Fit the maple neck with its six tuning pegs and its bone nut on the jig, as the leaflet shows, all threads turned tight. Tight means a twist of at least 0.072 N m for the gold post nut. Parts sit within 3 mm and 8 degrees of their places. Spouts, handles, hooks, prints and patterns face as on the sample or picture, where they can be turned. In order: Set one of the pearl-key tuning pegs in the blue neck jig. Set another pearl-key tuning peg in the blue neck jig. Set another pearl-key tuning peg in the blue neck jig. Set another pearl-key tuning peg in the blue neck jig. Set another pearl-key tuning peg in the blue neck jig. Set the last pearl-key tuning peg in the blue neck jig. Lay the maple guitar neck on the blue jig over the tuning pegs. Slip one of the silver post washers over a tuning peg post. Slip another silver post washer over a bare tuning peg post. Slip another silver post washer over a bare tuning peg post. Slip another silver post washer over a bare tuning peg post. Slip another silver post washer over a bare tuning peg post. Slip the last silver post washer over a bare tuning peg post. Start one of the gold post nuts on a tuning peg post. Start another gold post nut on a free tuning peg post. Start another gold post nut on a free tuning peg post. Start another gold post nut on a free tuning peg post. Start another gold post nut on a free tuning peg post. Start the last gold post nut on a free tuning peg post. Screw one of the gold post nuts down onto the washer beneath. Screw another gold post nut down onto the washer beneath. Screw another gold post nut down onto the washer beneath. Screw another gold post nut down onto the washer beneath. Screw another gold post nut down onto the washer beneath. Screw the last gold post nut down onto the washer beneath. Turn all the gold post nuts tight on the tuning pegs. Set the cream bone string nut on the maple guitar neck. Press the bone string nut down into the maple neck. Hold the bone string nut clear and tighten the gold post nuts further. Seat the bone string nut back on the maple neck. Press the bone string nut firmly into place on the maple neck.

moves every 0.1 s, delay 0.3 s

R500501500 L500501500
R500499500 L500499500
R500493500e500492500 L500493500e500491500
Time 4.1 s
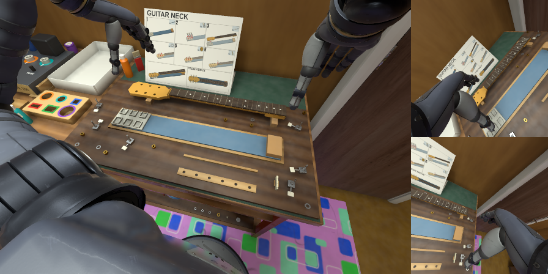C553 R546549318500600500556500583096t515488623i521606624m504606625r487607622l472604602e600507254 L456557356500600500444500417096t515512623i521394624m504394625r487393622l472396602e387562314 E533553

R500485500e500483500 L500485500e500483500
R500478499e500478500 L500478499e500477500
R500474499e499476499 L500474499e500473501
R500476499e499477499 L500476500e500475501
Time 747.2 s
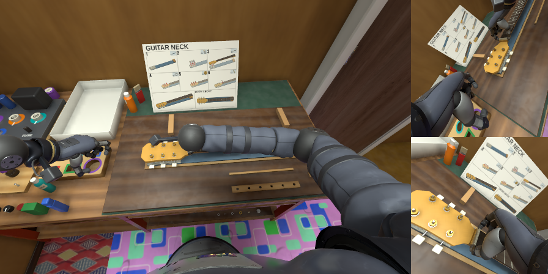C553 R486639343500600500493500600029t515515624i514573625m507545563r490543556l478542551e569594312 L415622318499600500448500415037t515489613i515418613m507456574r490460566l478461560e360554233 E491554

Rm500500506r500498507l501498505
Rt500501500m500500506r500500504l500499503
Rm500500505r500501503
Rm500499504r500500502l500500502
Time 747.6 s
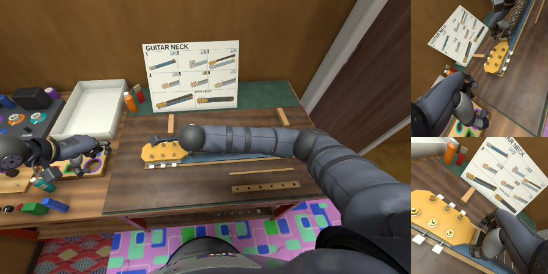C553 R486639343500600500493500600036t515511624i515581625m507544568r490542559l478540554e569594312 L415622318499600500448500415037t515489613i515418613m507456574r490460566l478461560e360554233 E491554

Rr500500502
Rl501500502
R500499500r500499501
R500494500r500499501l501500501
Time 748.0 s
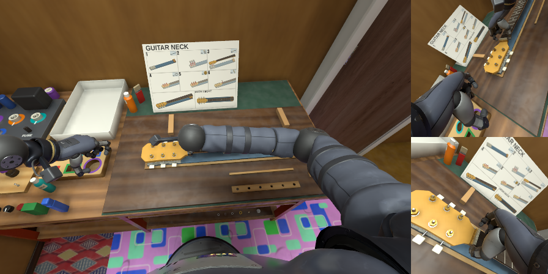C553 R486639343500600500493500600036t515512624i515582625m507543574r490541564l478539557e569594312 L415622318499600500448500415037t515489613i515418613m507456574r490460566l478461560e360554233 E491554

R500489500l500500501
R500487500e500492505
R500487500r500500501
R501492500
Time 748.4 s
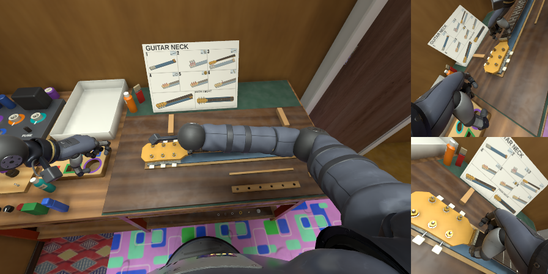C553 R486636343500600500493500600036t515512624i515582625m507543574r490541565l479539559e569594313 L415622318499600500448500415037t515489613i515418613m507456574r490460566l478461560e360554233 E491554

hold
hold
R500501500
Ri500501500
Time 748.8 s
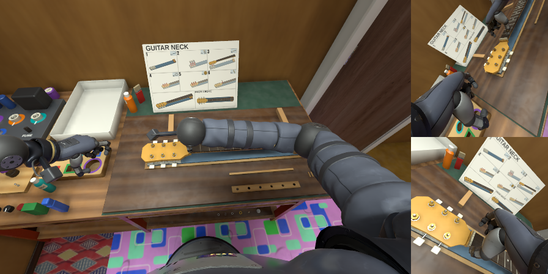C553 R486632343500600500493500600036t515512624i515582625m507543574r490541566l478539559e569592314 L415622318499600500448500415037t515489613i515418613m507456574r490460566l478461560e360554233 E491554

Rt516506501i501510499m499501506r500499501
Rt543529493i503529494m498510531r500500517l501499506
Rt553553477i506544485m497552551r496527548l497508530
Rt535568460i508542480m498596529r493579545l486542544
Rt502565455i508528482m500593497r493597514l479576522
Rt485542470i506514489r497574483l482569497
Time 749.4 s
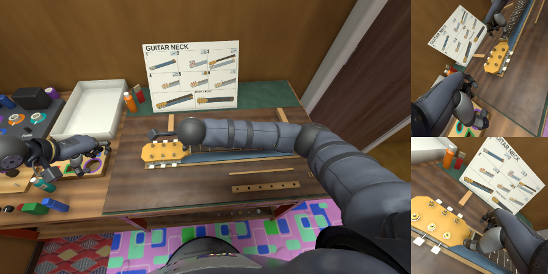C553 R486632343500600500493500600032t567549612i519619616m504573622r488551604l479542581e569592314 L415622318499600500448500415037t515489613i515418613m507456574r490460566l478461560e360554233 E491554

Rt489516489i503508493m501516488r500523488l493533488
Rt496500502i498493506m500500499r500503497l498509493
Rt497486510i491463524m499457518r501480511l500496503
Rt487472513i491431527m500412503r504431509l507465512
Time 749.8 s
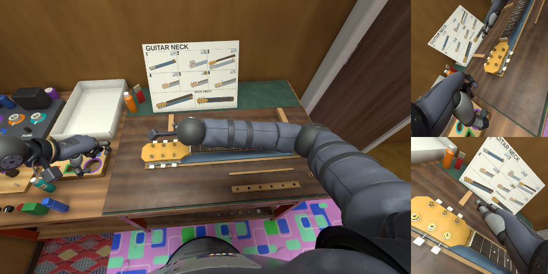C553 R486632343500600500493500600028t561601575i526641600m504648608r483637605l458614593e569592314 L415622318499600500448500415037t515489613i515418613m507456574r490460566l478461560e360554233 E491554

Rt475461508i495424514m502407465r506408475l517431495
Rt468458495i499449502m503444454r506431451l518435468
Rt477473492i501473496r503474455l505463458
Rt487486494m500497491l505491473
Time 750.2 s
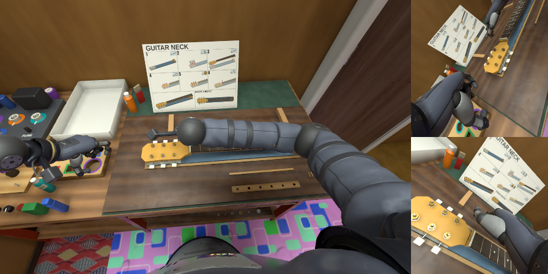C553 R486632343500600500493500600000t546575589i516576629m504560610r487566612l472576603e569592314 L415622318499600500448500415037t515489613i515418613m507456574r490460566l478461560e360554233 E491554

Rt495496498m500499494r500500494
Rt498498499i500497499m500500495l501500497
R501502499503500501500t498498499i500497499
R501502498506500503500
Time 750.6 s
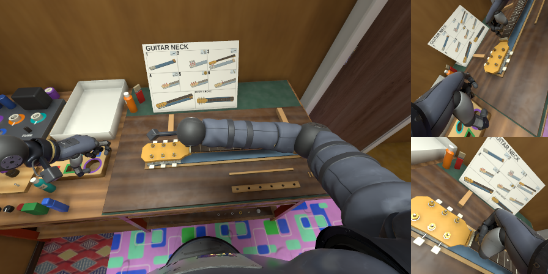C553 R486632343500600500493500600000t523547581i517550625m506543576r490540567l477538561e569592314 L415622318499600500448500415037t515489613i515418613m507456574r490460566l478461560e360554233 E491554

R502504497510500504500t499498500
R502505496513500505500
R502505495515500506500
R502505496515500506500
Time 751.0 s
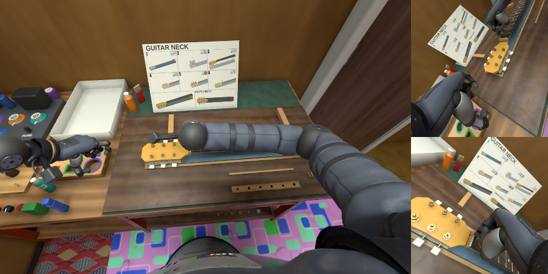C553 R486633343497600509493491599000t521545580i517548624m506543574r490540566l477539560e571593313 L415622318499600500448500415037t515489613i515418613m507456574r490460566l478461560e360554233 E491554

R502504497512500504500e506505495
R502504498508500503500e503501498
R501503499e502501498
R500504499
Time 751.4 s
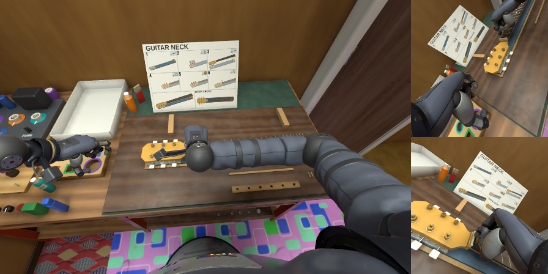C553 R487634342489595530495469595000t521544580i517548624m506543574r490540566l477539560e574597309 L415622318499600500448500415037t515489613i515418613m507456574r490460566l478461560e360554233 E491554

R500503500
R500504500
R500504500
R500504500
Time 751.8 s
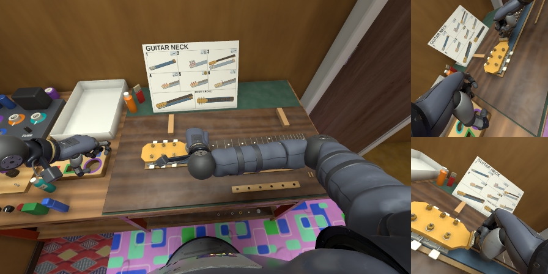C553 R487635342488594532495467594000t521544580i517548624m506543574r490540566l477539560e575597308 L415622318499600500448500415037t515489613i515418613m507456574r490460566l478461560e360554233 E491554

R500504500
R501504500
R501504500
R500505500
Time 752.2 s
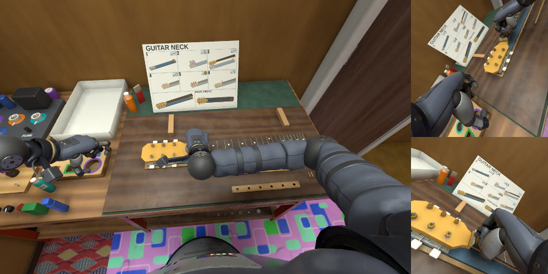C553 R487637342488594532495467594000t521544580i517548624m506543574r490540566l477539560e575598308 L415622318499600500448500415037t515489613i515418613m507456574r490460566l478461560e360554233 E491554

R500506500
R500507501
hold
hold
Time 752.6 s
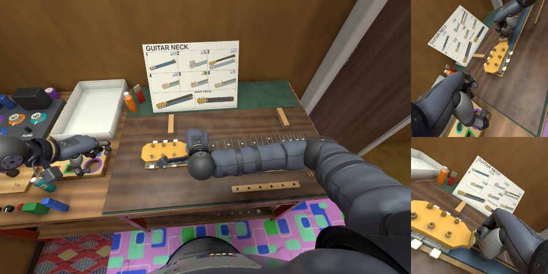C553 R486637342488594533495467594000t521544580i517548624m506543574r490540566l477539560e575598308 L415622318499600500448500415037t515489613i515418613m507456574r490460566l478461560e360554234 E491554

Ri500501500
hold
Ri500499500
Ri499503501
Ri500502501
R501506500i500501500
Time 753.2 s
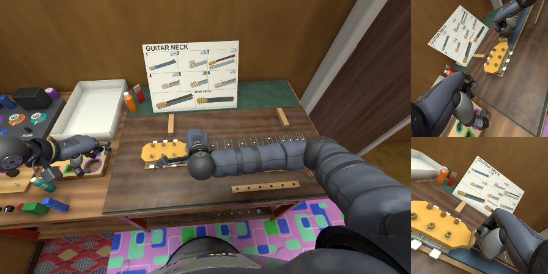C553 R486637342488594533495467594000t521544580i517548624m506543574r490540566l477539560e575598308 L415622318499600500448500415037t515489613i515418613m507456574r490460566l478461560e360554234 E491554

R501505500
R500504500i500498499
R500503500i499502501
R501502501i499503501
Ri500501500
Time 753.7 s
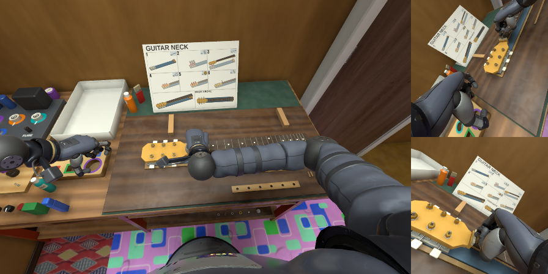C553 R487637342488594532495467594000t521544580i517549624m506543574r490540566l477539560e575598308 L415622318499600500448500415037t515489613i515418613m507456574r490460566l478461560e360554234 E491554

R500502502i501497499
Ri500499499
R500502500
hold
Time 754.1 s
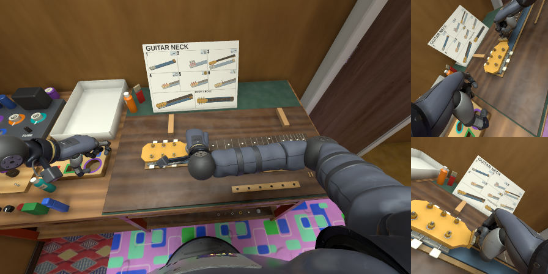C553 R487637342488594532495467594000t521544580i517548624m506543574r490540566l477539560e575598308 L415622318499600500448500415037t515489613i515418613m507456574r490460566l478461560e360554233 E491554

Ri500501500
Ri500502500
hold
Ri500501500
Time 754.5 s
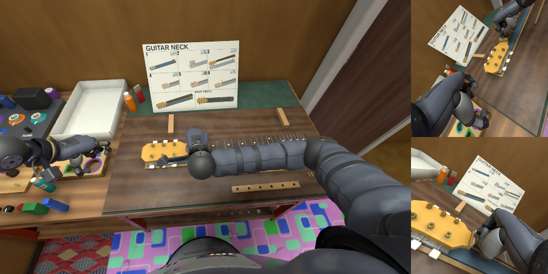C553 R487637342488594532495467594000t521543580i518545624m506543574r490540566l477539560e575598308 L415622318499600500448500415037t515489613i515418613m507456574r490460566l478461560e360554233 E491554

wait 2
R500502499i499504501
Ri499505502
R500502499
R501502499i499504501
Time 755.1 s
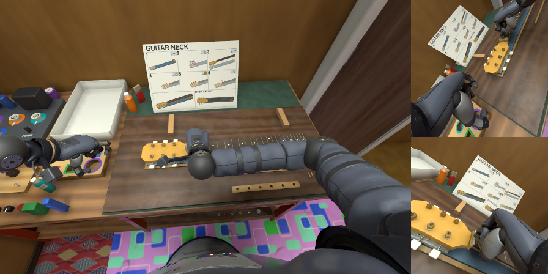C553 R487637342488594532495467594000t521543581i518545623m506543574r490540566l477539560e575598308 L415622318499600500448500415037t515489613i515418613m507456574r490460566l478461560e360554233 E491554

Ri499503501
hold
Ri499503501
hold
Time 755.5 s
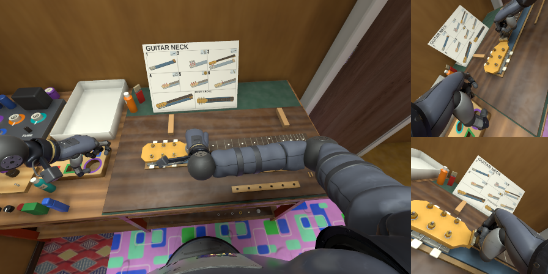C553 R487637342488594532495467594000t521544580i517548625m506543574r490540566l477539560e575598308 L415622318499600500448500415037t515489613i515418613m507456574r490460566l478461560e360554233 E491554

Ri499501500
hold
hold
R500504501i499502501
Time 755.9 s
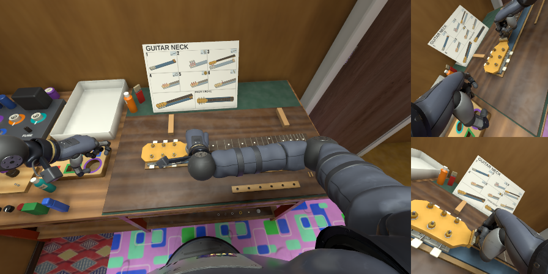C553 R487637342488594532495467594000t521544580i517550625m506543574r490540566l477539560e575598308 L415622318499600500448500415037t515489613i515418613m507456574r490460566l478461560e360554234 E491554

R500505501i499503501
R500506501i500501500
R500507501i500497499
R500509502i500498499
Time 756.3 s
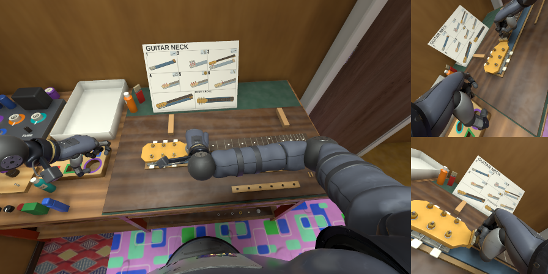C553 R487637342488594532495467594000t521544580i517552626m506543574r490540566l477539560e575598308 L415622318499600500448500415037t515489613i515418613m507456574r490460566l478461560e360554234 E491554

R500510501i500495499
R500512501
R500513501499500499500i501495499
R500515501
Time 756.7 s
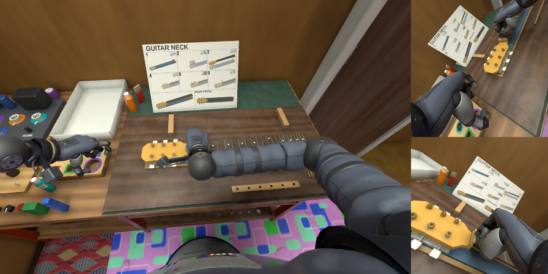C553 R486637343487594533496466594000t521544580i517551625m506543574r490540566l477539560e575598308 L415622318499600500448500415037t515489613i515418613m507456574r490460566l478461560e360554234 E491554

R500516500
R500517500
R499518500i500498499e498502500
hold
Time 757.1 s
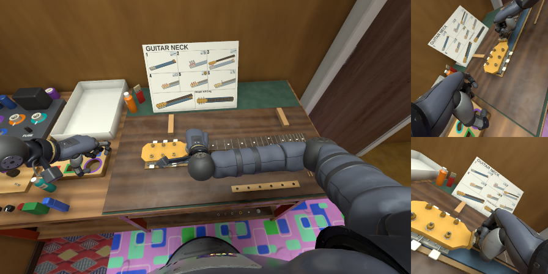C553 R486637343487593534496465594000t521544580i517549625m506543574r490540566l477539560e574599308 L415622318499600500448500415037t515489613i515418613m507456574r490460566l478461560e360554234 E491554

hold
R500518500
hold
hold
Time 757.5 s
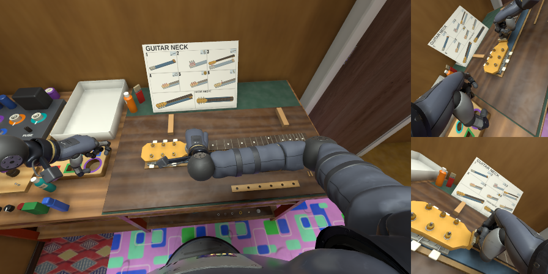C553 R486637343487593535496464593000t521544580i517548624m506543574r490540566l477539560e574598309 L415622318499600500448500415037t515489613i515418613m507456574r490460566l478461560e360554234 E491554

Ri500499500
hold
Ri500499500
Ri500498499
Ri500497499
Ri501496499
hold
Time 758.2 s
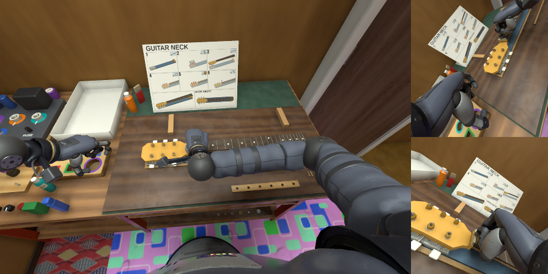C553 R486637343487593535496464593000t521544580i517550625m506543574r490540566l477539560e574598309 L415622318499600500448500415037t515489613i515418613m507456574r490460566l478461560e360554235 E491554

Ri501495498
R500518500
hold
R500518498i500496499
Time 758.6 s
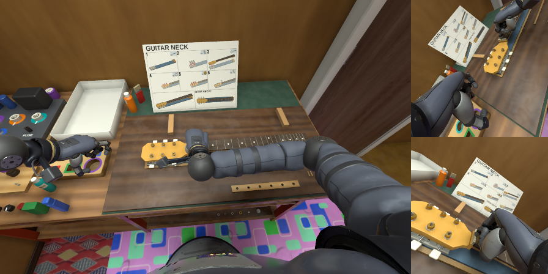C553 R486637343487593535496464593000t521544580i517549625m506543574r490540566l477539560e574598309 L415622318499600500448500415037t515489613i515418613m507456574r490460566l478461560e360554234 E491554

hold
hold
Ri501495498
R501518499i501494498
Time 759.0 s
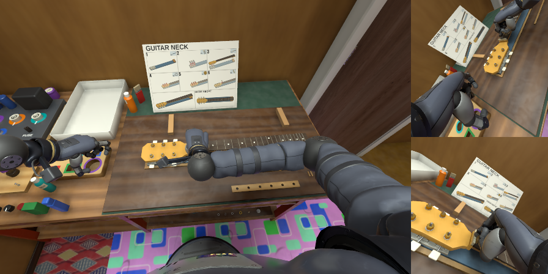C553 R486637343487593535496464593000t521544580i517549625m506543574r490540566l477539560e574598309 L415622318499600500448500415037t515489613i515418613m507456574r490460566l478461560e360554234 E491554

Ri501493498
Ri501494498
Ri501491497
hold
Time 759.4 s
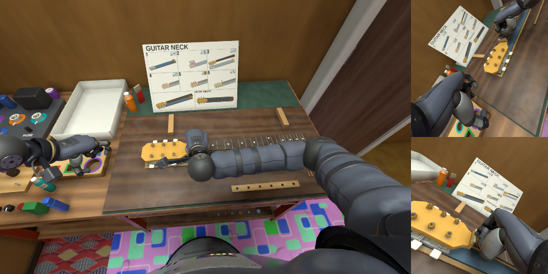C553 R486637343487593535496464593000t521544580i517552626m506543574r490540566l477539560e574598309 L415622318499600500448500415037t515489613i515418613m507456574r490460566l478461560e360554234 E491554

Ri501491497
hold
Ri502491497
Ri501491497
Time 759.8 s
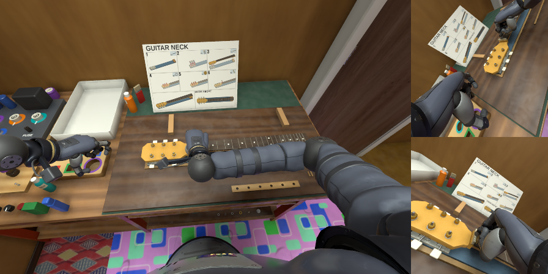C553 R486637343487593535496464593000t521544580i517550625m506543574r490540566l477539560e574598309 L415622318499600500448500415037t515489613i515418613m507456574r490460566l478461560e360554234 E491554

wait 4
Ri502490496
hold
Ri502489496
hold
hold
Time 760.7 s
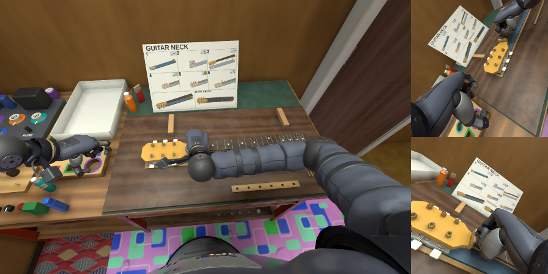C553 R486637343487593535496464593000t521544580i517551625m506543574r490540566l477539560e574598309 L415622318499600500448500415037t515489613i515418613m507456574r490460566l478461560e360554234 E491554

Ri502489496
hold
hold
Ri501489496
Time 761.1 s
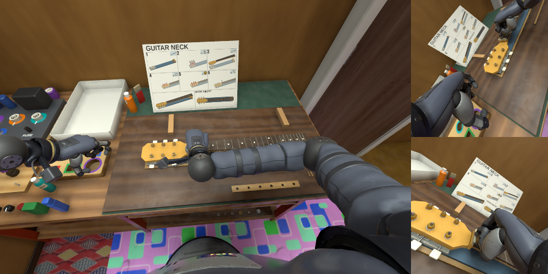C553 R486637343487593535496464593000t521544580i518549625m506543574r490540566l477539560e574598309 L415622318499600500448500415037t515489613i515418613m507456574r490460566l478461560e360554234 E491554

hold
hold
Ri502489495
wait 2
Ri502488494
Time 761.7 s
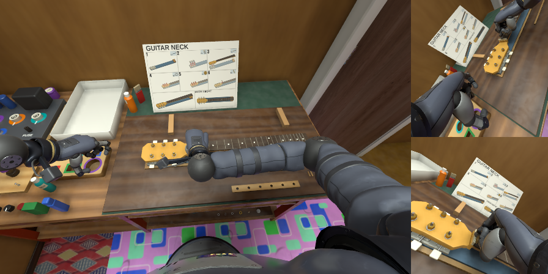C553 R486637343487593535496464593000t521544580i517548625m506543574r490540566l477539560e575598309 L415622318499600500448500415037t515489613i515418613m507456574r490460566l478461560e360554234 E491554

R501519498
Ri503487494
hold
Ri502488495
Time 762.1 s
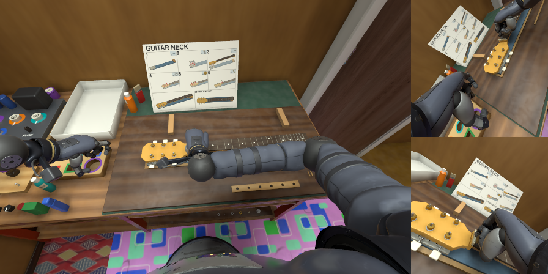C553 R486637343487593535496464593000t521544580i517549625m506543574r490540566l477539560e575598309 L415622318499600500448500415037t515489613i515418613m507456574r490460566l478461560e360554234 E491554

Ri502487495
hold
Ri503485494
Ri503487494
hold
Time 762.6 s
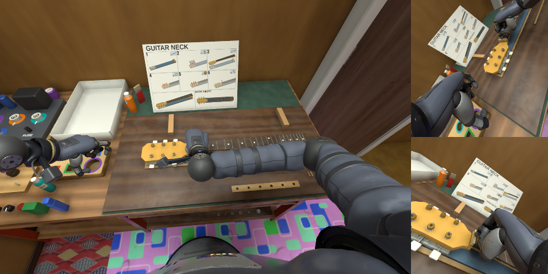C553 R486637343487593535496464593000t521544580i517549625m506543574r490540566l477539560e574598309 L415622318499600500448500415037t515489613i515418613m507456574r490460566l478461560e360554234 E491554

Ri502487495
Ri503487494
Ri502488495
Ri501489495
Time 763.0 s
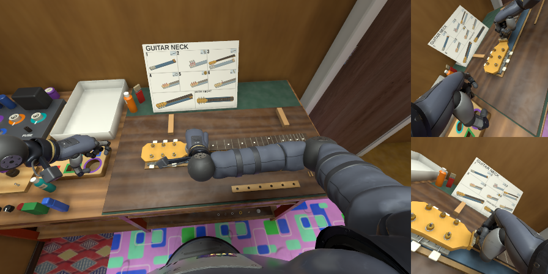C553 R486637343487593535496464593000t521543580i518546624m506543574r490540566l477539560e574598308 L415622318499600500448500415037t515489613i515418613m507456574r490460566l478461560e360554234 E491554

hold
Ri500494497
Ri500492496
Ri500495498
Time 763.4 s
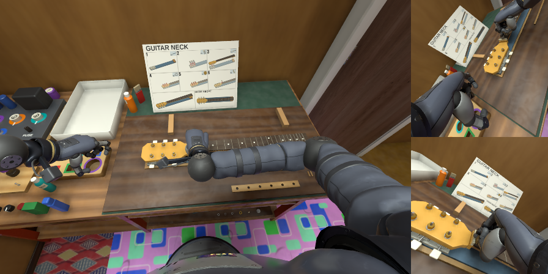C553 R486637343487593535496465593000t521543581i519543623m506543574r490540566l477539560e574598309 L415622318499600500448500415037t515489613i515418613m507456574r490460566l478461560e360554234 E491554

Ri500495497
Ri499497498
Ri500497498
hold
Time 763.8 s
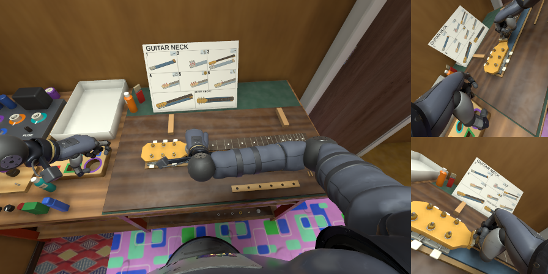C553 R486636343487593534496465594000t521543581i518542622m506543574r490540566l477539560e574598309 L415622318499600500448500415037t515489613i515418613m507456574r490460566l478461560e360554234 E491554

R502519499i500498499
R502517499i500499500
R502515499i499499500
R502514500i499499500
R503511501i499501500
